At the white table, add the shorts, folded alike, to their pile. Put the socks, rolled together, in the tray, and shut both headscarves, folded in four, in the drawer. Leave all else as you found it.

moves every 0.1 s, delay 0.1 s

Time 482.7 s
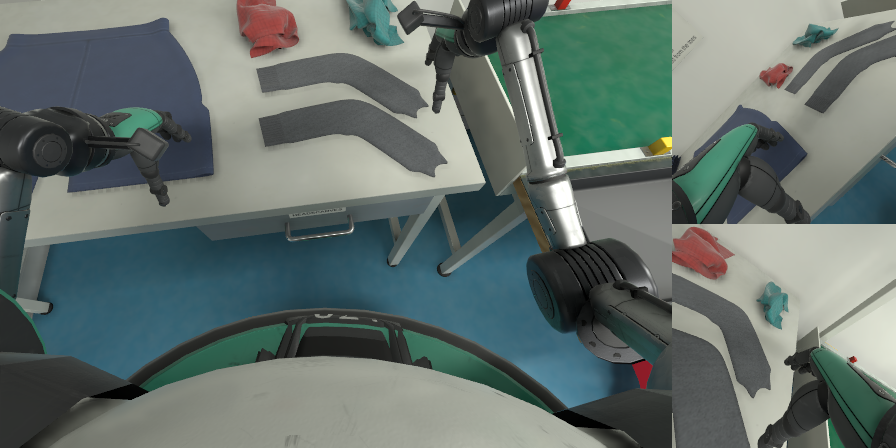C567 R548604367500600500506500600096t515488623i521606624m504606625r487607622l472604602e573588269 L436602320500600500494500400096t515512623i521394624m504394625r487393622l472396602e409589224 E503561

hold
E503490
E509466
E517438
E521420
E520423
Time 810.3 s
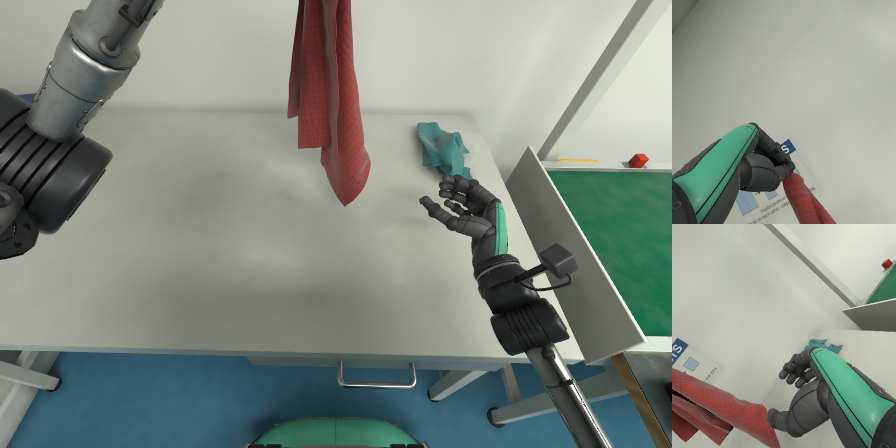C551 R544587336429500570570500571044t515517624i521577626m504577625r487578622l472580609e580596204 L501498369500557582500582443000t513453623i521451625m503449626r488453622l472451610e435543302 E500546

Re526491508
R499500500499501500500t500504500i500497500m500497500r500497500l500496500e527490510
R492499501499503500500t500505500m500499500r500495500l500495500e512497510
R483498502500506500500t501515498i500492499m500496499e491508508
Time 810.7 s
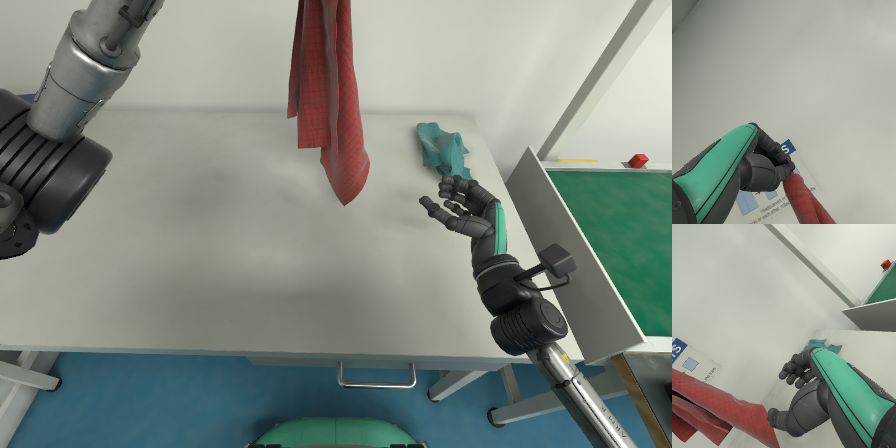C551 R543587337429500571571500571041t515519624i521575626m504575625r487576622l472578609e589593207 L501498369500557582500582443000t513453623i521451625m503449626r488453622l472451610e435543302 E500546

R471497504500509500500t500502500i500498500m500499500
R463496505500512500500t501510498i500494499m500496499
R458495506500513500500t499494501i500502501m500499501e441521509
R458495507500513500500i500502500m500499500e447516515
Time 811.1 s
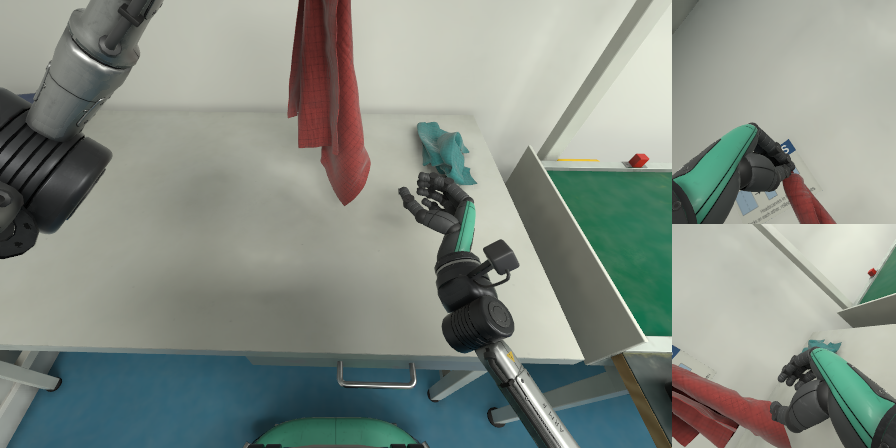C551 R532586339440500580580500560028t516528623i521569625m504572625r487573622l472575609e580598210 L501497369500557582500582443000t513453623i521451625m503449626r488453622l472451610e435543302 E500546

R459495509500513500500e461512525
R460496512500512500500t500497500e470510535
R462496516500511500500e475507542
R465497519500510500500e477504546
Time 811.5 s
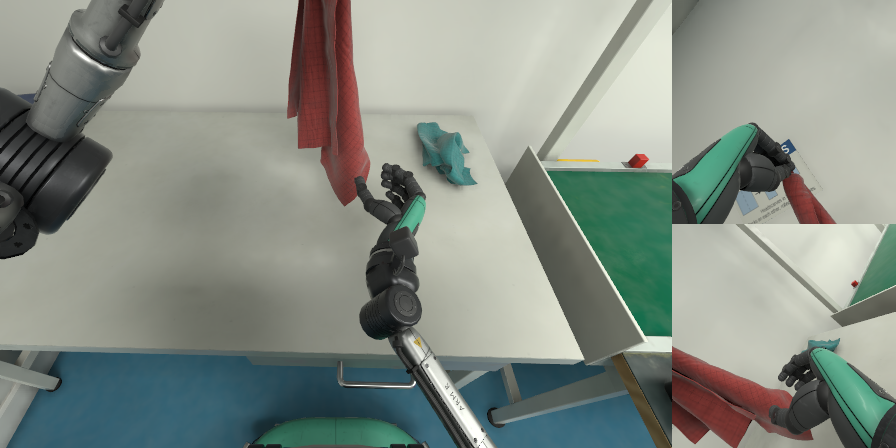C551 R516584343455500589589500545036t515522624i521572625m504572625r487573622l472575609e562604219 L501498369500557582500582443000t513453623i521451625m503449626r488453622l472451610e435543302 E500546

R471497517500509500500e482500541
R479498513500506500500e483499528
R489497507500503500500e489499513
R496499502
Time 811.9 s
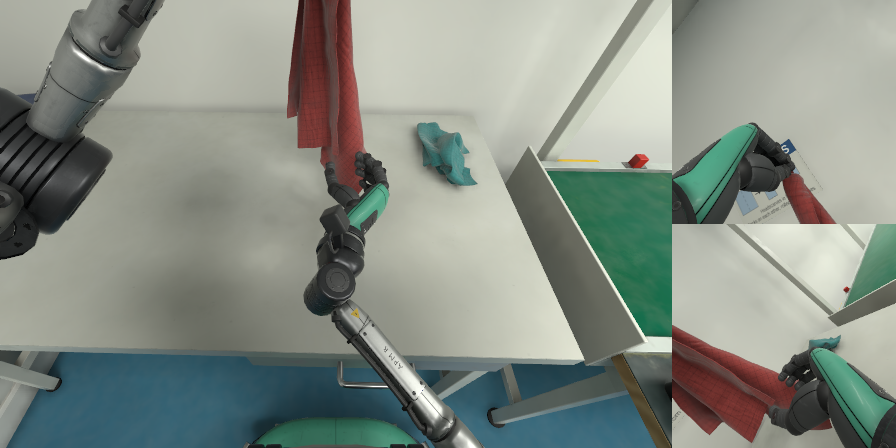C551 R506583350465499594594500535036t515521624i521572625m504572625r487573622l472575609e554605235 L501498369500557582500582443000t513453623i521451625m503449626r488453622l472451610e435543302 E500546

hold
hold
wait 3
R502501500
hold
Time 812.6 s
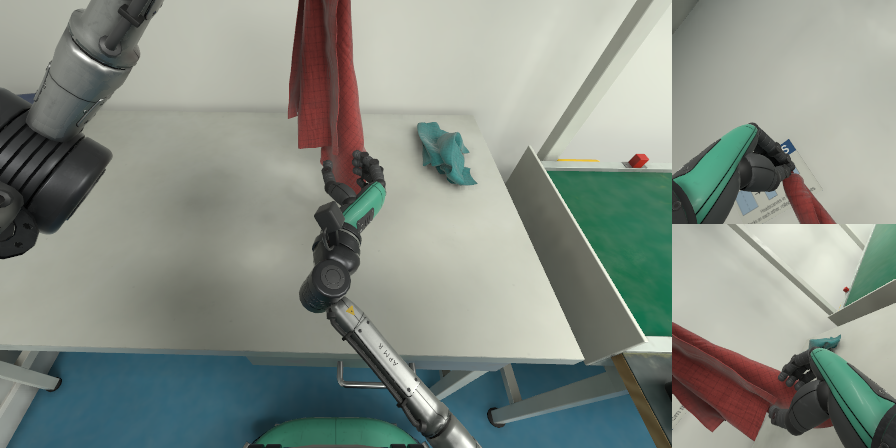C551 R506583350465500594594500535036t515521624i521572625m504572625r487573622l472575609e552605236 L501498369500557582500582443000t513453623i521451625m503449626r488453622l472451610e435543302 E500546

hold
hold
R499499503t500503500i500498500m500498500r500497500l501497500
R497498507t500504500i500499500m500499500
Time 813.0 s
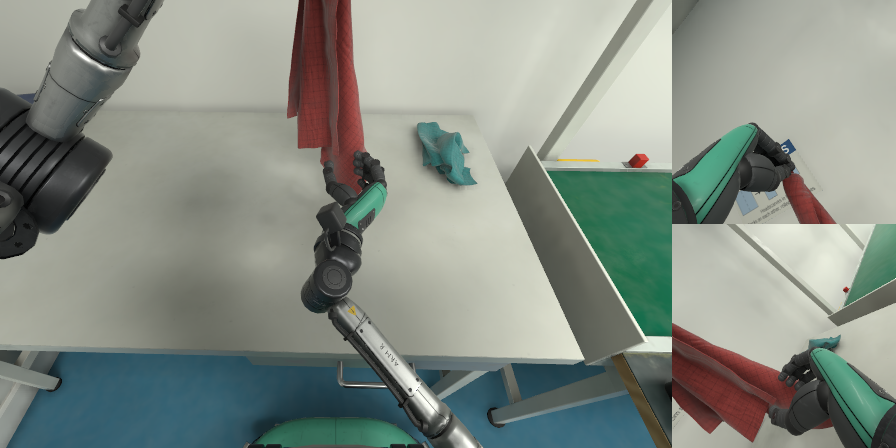C551 R506583350465500594594500535036t515521624i521572625m504572625r487573622l472575609e553605236 L501498369500557582500582443000t513453623i521451625m503449626r488453622l472451610e435543302 E500546

R495497513t501514497i500494499m500497499
R494496516t500501500i500499500m500500501l500499500
R493496517t501509498i500495499m500497500e496497521
R493496516t500494502i500501501m500499501e502496525
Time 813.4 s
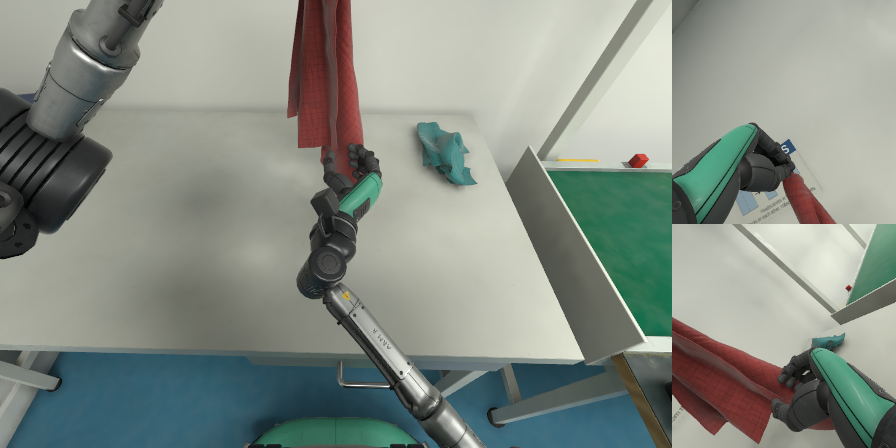C551 R504582355465500594594500535025t515529623i521569625m504570625r487570622l473572609e550604240 L501498369500557582500582443000t513453623i521451625m503449626r488453622l472451610e435543302 E500546

R494497514t500495501e502496521
R496498511
R498499505
hold
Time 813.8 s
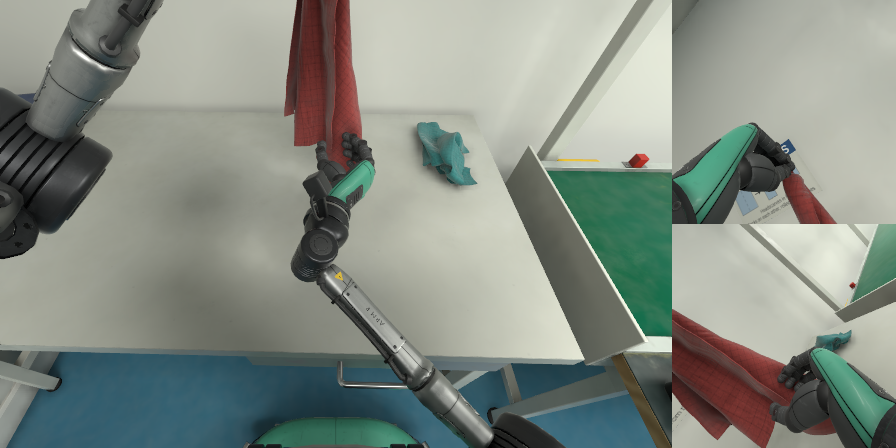C551 R502582361465500594594500535029t515525624i521569626m504569626r487570622l473572609e550603247 L501498369500557582500582443000t513453623i521451625m503449626r488453622l472451610e435543302 E500546

hold
R500499500
hold
hold
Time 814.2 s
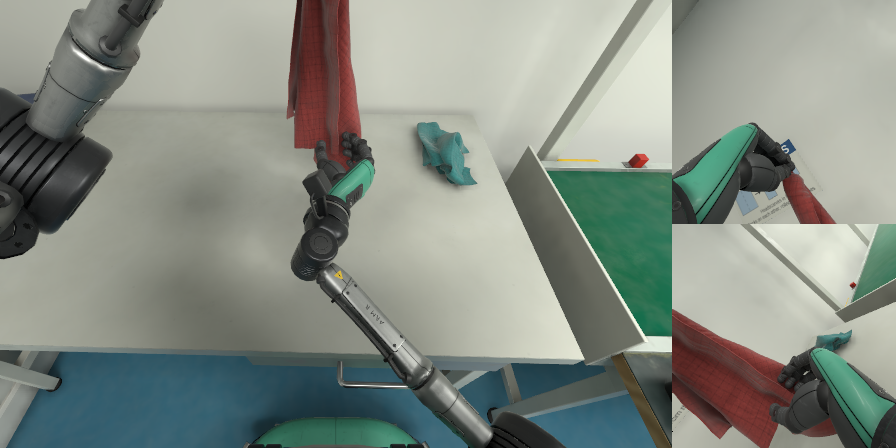C551 R502581361465500594594500535030t515524624i521569626m504569626r487570622l473572609e550603248 L501498369500557582500582443000t513453623i521451625m503449626r488453622l472451610e435543302 E500546

hold
hold
hold
hold
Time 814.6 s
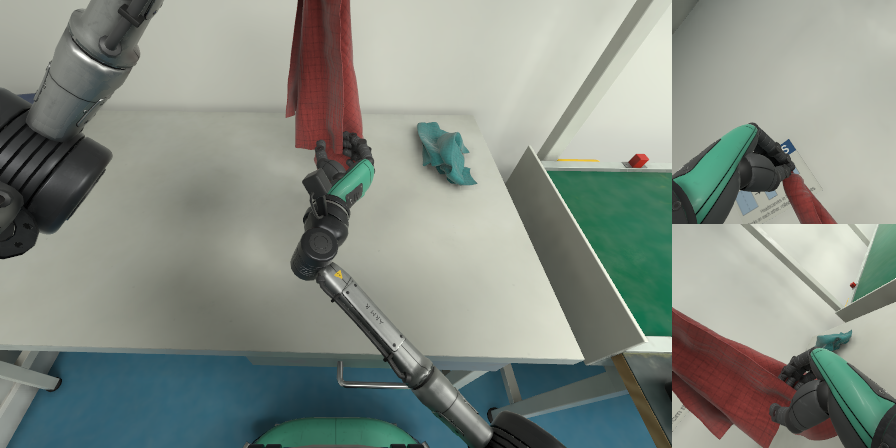C551 R502581361465500594594500535030t515524624i521569626m504569626r487570622l473572609e550602248 L501498369500557582500582443000t513453623i521451625m503449626r488453622l472451610e435543302 E500546

hold
hold
hold
hold
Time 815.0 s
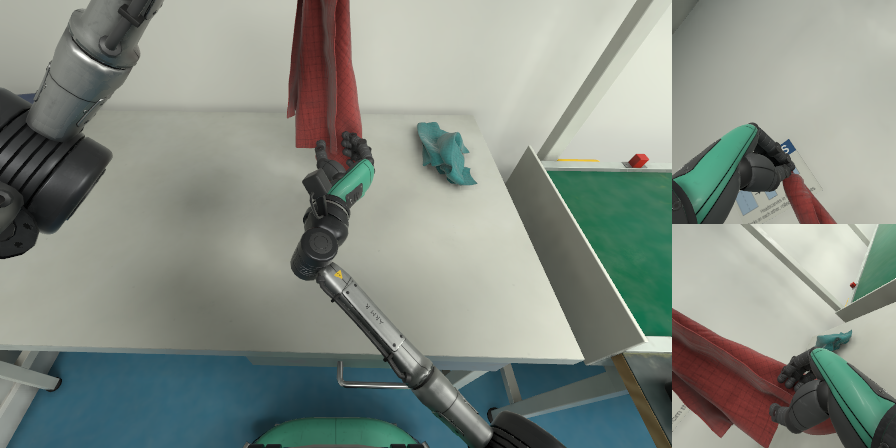C551 R502581361465500594594500535030t515524624i521569626m504569626r487570622l473572609e550602248 L501498369500557582500582443000t513453623i521451625m503449626r488453622l472451610e435543302 E500546

hold
hold
hold
hold
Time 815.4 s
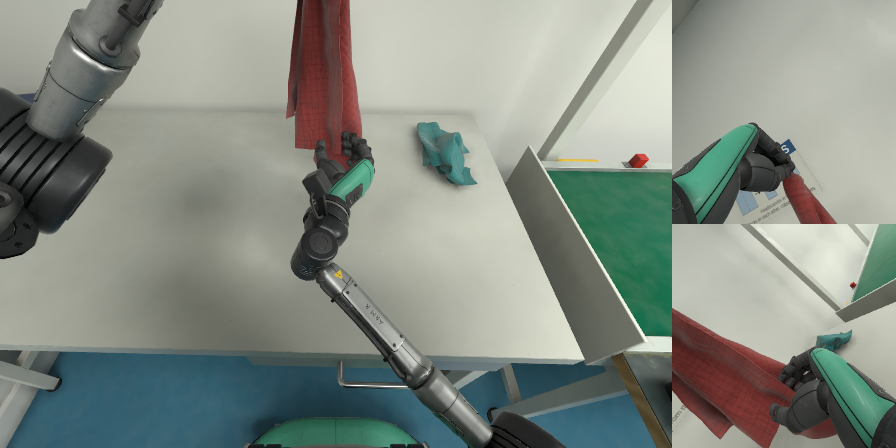C551 R502581361465500594594500535030t515524624i521569626m504569626r487570622l473572609e550602248 L501498369500557582500582443000t513453623i521451625m503449626r488453622l472451610e435543302 E500546

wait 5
R499500500t500505500i500495500m500495500r500495500l500495500
R499500501i500494500m500494500r500494500
R499500501t500505500i500494500m500494500r500494500l500495500
Rt500504500i500494500m500494500r500494500l500495500
Rt500504500i500494500m500494500r500494500l500495500
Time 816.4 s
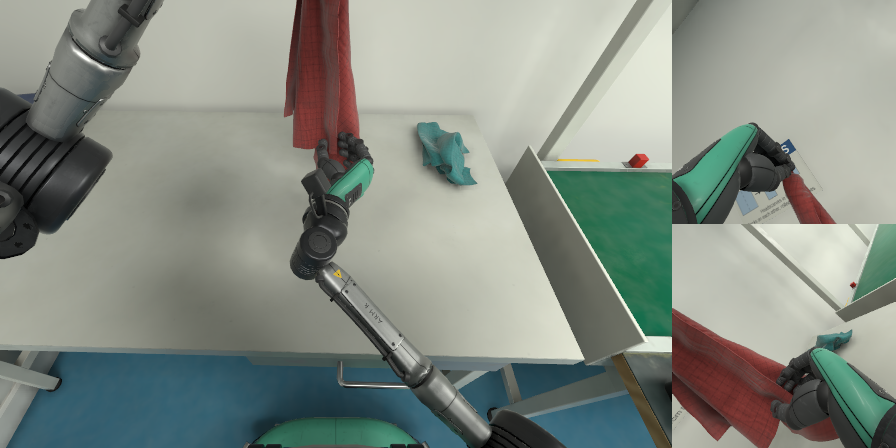C551 R502581361465500594594500535019t515529624i521563626m504563626r487564622l472566609e550602248 L501498369500557582500582443000t513453623i521451625m503449626r488453622l472451610e435543302 E500546

Rt500504500i500494500m500494500r500494499l500495500
Rt500504500i500493500m500494500r500494499l500495500
Rt500504500i500493500m500494500r500494500l500495500
Rt500505500i500493499m500494499l500495500
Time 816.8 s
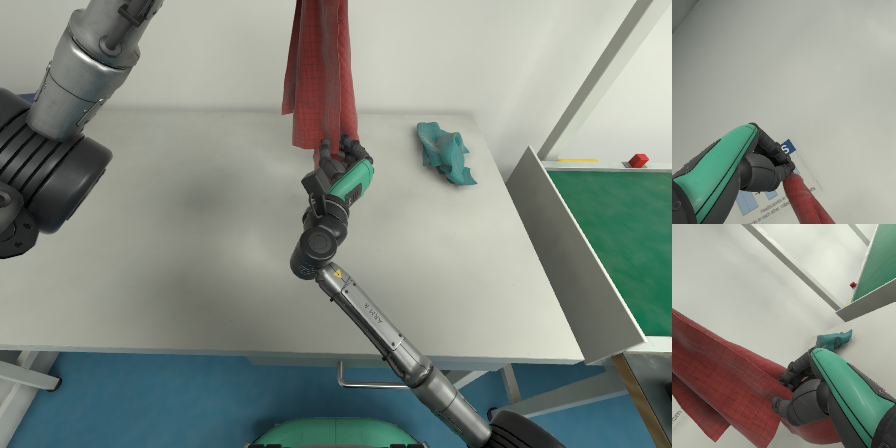C551 R502581361465500594594500535006t515534624i521556626m504555626r487556621l472560609e550602248 L501498369500557582500582443000t513453623i521451625m503449626r488453622l472451610e435543302 E500546

Rt500505500i500493498m500494499r500495500l500495500
Rt500505500i500494499m500494500r500494500l500495500
Rt500506500m500495500r500494500l500495500
Rt500504499i499498499m500499499l501494500
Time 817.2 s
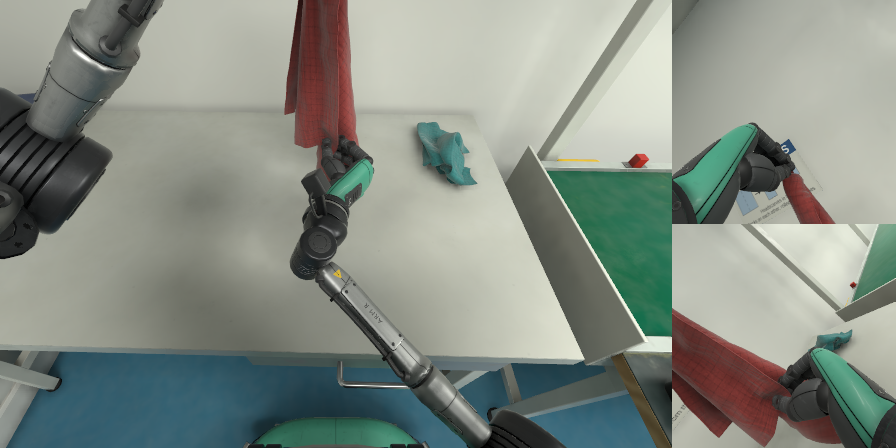C551 R502581361465500594594500535000t515536625i522551626m504550626r487550622l472554609e550602248 L501498369500557582500582443000t513453623i521451625m503449626r488453622l472451610e435543302 E500546

Rt501517494i499492497m500495497
Rt502529488i498485494m501492495
Rt504536482i498480491m501489494
hold
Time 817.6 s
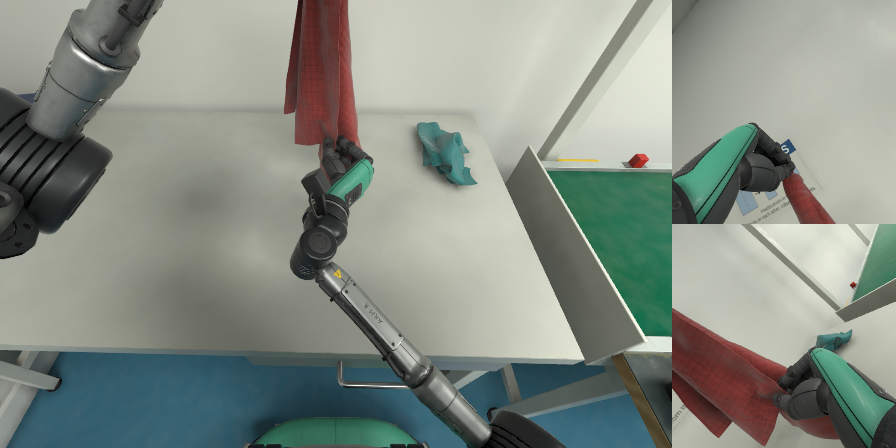C551 R502581361465500594594500535000t516539625i522550626m504549626r487547622l473549609e550602248 L501498369500557582500582443000t513453623i521451625m503449626r488453622l472451610e435543302 E500546

hold
hold
hold
hold
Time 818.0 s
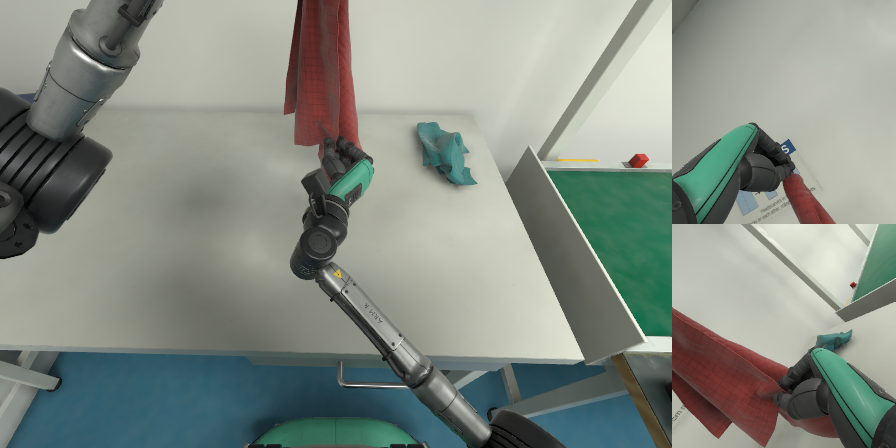C551 R502581361465500594594500535000t515539625i520550626m503549626r487547622l473548609e550602248 L501498369500557582500582443000t513453623i521451625m503449626r488453622l472451610e435543302 E500546

hold
hold
hold
hold
hold
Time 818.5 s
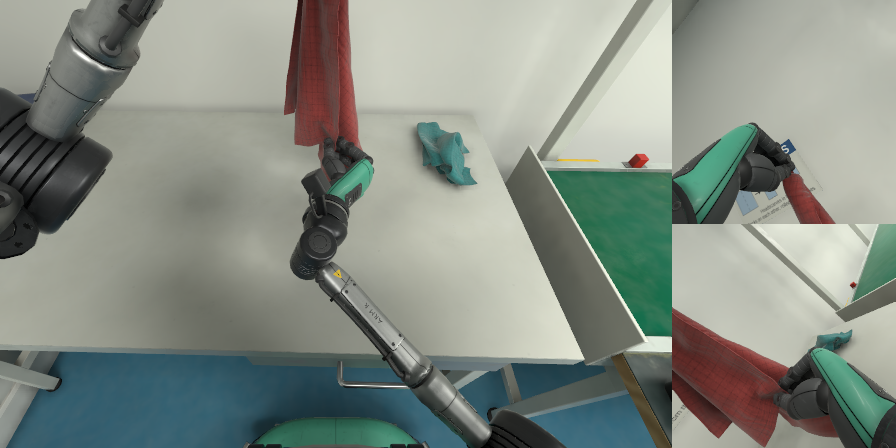C551 R502581361465500594594500535000t515539625i520550626m503549626r487547622l473548609e550602248 L501498369500557582500582443000t513453623i521451625m503449626r488453622l472451610e435543302 E500546

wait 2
R503498500499499498500 L496499499499500500500
R508497499498498495500 L492499499
R513495499498498492500 L488500498498500500500
R516494498497497489500 L485501498498500500500
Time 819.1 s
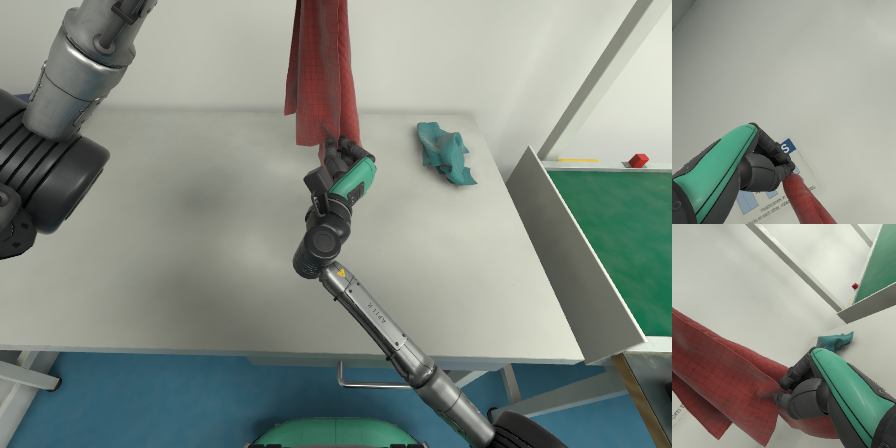C551 R503581361464502593593498536000t515539625i520550626m503549626r487547622l473548609e551603248 L499497369500558582500582442000t513453623i521451625m503449626r488453622l472451610e434543302 E500546

R519492498496496487500e528499502 L482501497497500500500
R521490498496495486500e537497507 L480502497496499500500
R522488499496495485500e536496507 L480504496496499500500
R522487498495495485500e526497501 L480506496496500500500
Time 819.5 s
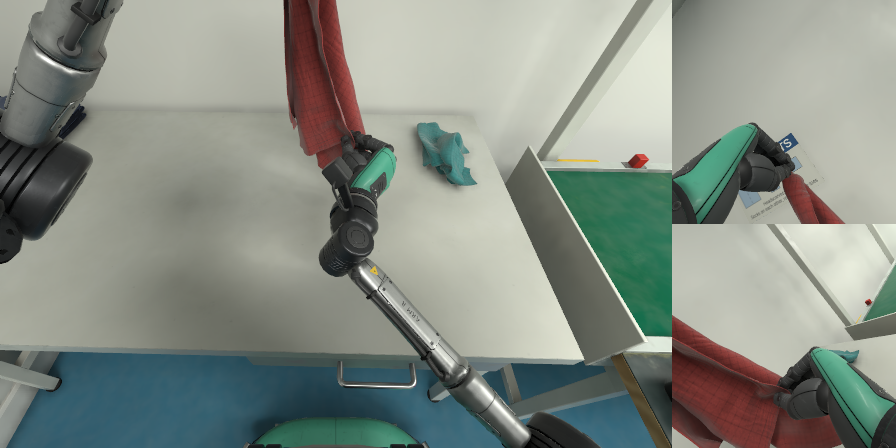C551 R510579360461513591590484541000t515540625i520550626m503549626r487547622l473548609e562603248 L492498368500561579500579439000t513453623i521451625m503449626r488453622l472451610e430544301 E500546

R521486498495496485500e522497499 L480505496497500500500
R520486498496496484500 L480505496497500500500
R519485499496495484500 L481507496496500500500
R520485499496495485500 L481508497496500500500
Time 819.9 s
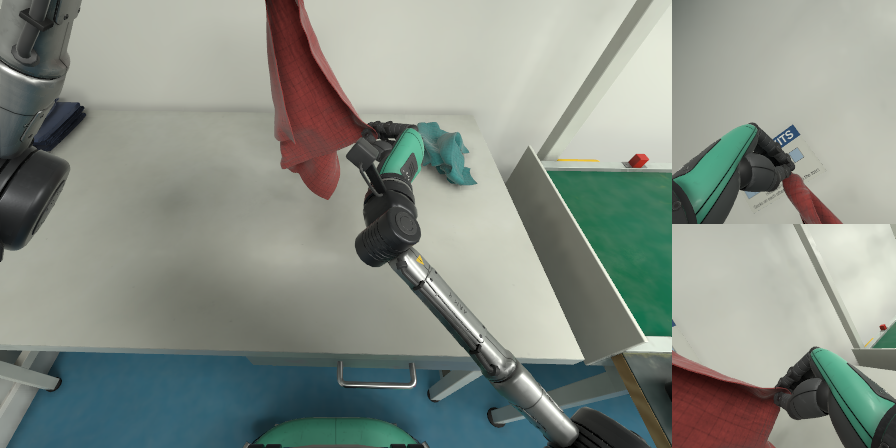C551 R519574359459528587582469548000t515540625i520550626m503549626r487547622l473548609e572601249 L485501366500564576500576436000t513453623i521451625m503449626r488453622l472451610e424547299 E500546

R519484499495495485500 L482508496496500500500
R518483499495496485500 L482509496496499500500
R517482499495495484500 L483509496496500500500e485503493
R516482499496495484500 L484510496497500500500
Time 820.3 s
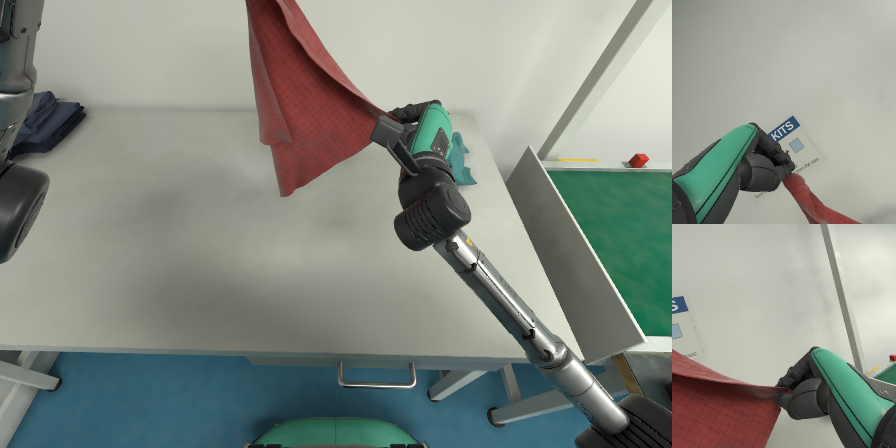C551 R526568359461542582570456556000t515540624i520551626m503549626r487547622l473548609e582597252 L477504364500569573500573431000t513453623i521451625m503449626r488453622l472451610e419549296 E500546

R515480499496495485500 L485511496497500500500
R514479498496495485500e524479515 L486512496496500500500
R513479498495495485500e524477516 L487513496496500500500
R513478499495495484500 L487514495496500500500
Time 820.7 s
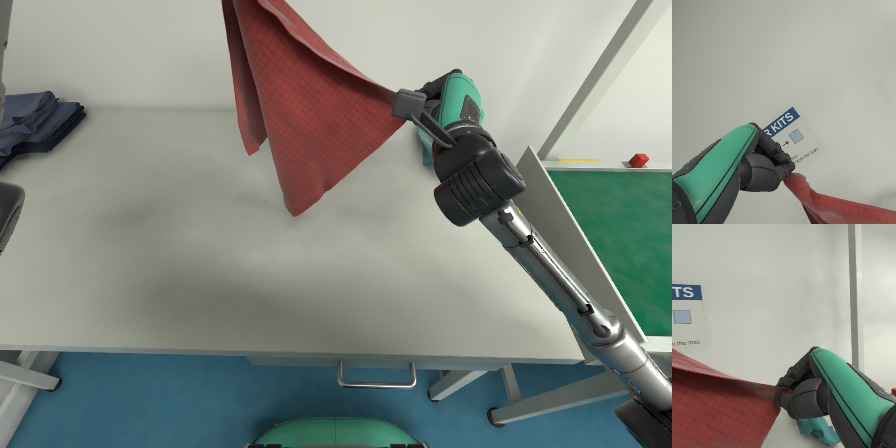C551 R532561358466554577556446563000t514541624i520551626m503549626r487547622l473548609e592590257 L471509363500572569500569428000t513453623i521451625m503449626r488453622l472451610e414551293 E500546

R512477499495495485500 L488515496496499500500t506473485
R511477499495495485500 L489515496496499500500
R509477500495495485500 L491516496497500500500
R508476500496495484500t505532484 L492516495497500500500
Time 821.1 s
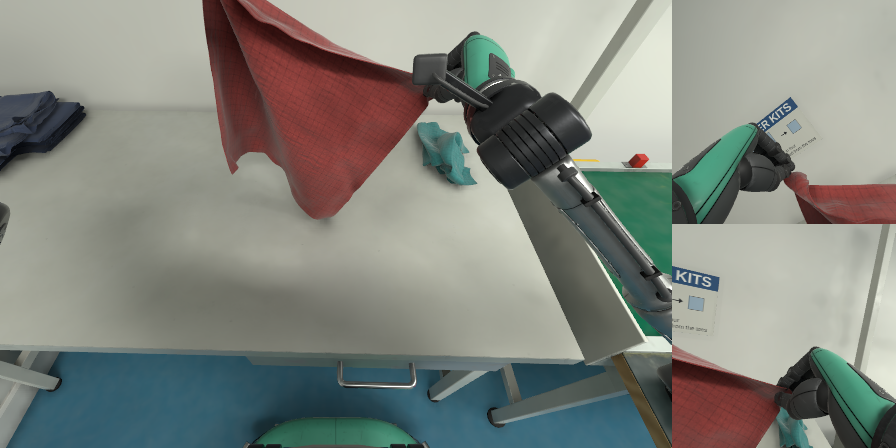C551 R537553357473566570539441571000t514541624i521551626m503549626r487547622l473548609e600581263 L466515361500575566501566425000t513453623i521451625m503449626r488453622l472451610e410554290 E500546

R506475500496495484500 L493517495496500500500
R506475499496495485500 L493517495496500500500
R505475499495495485500 L494517496496500500500
R504476499495496485500 L496517496496500500500
